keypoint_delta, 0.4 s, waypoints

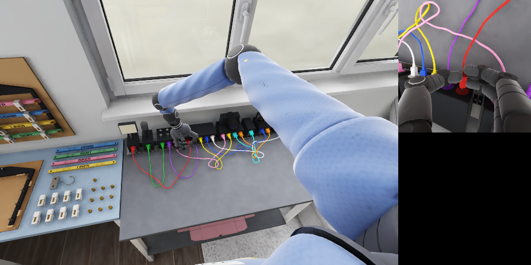R -26 910 702, 34 94 1, -91 33 -23, 3, tips 0 -15 158, 15 7 161, -15 13 161. Base. Head -16 49. Camera 960, 3 75 66, 100 -4 0

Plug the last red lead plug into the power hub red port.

R498504508497500499505498501t500521486i500482488m500482489 B500500500
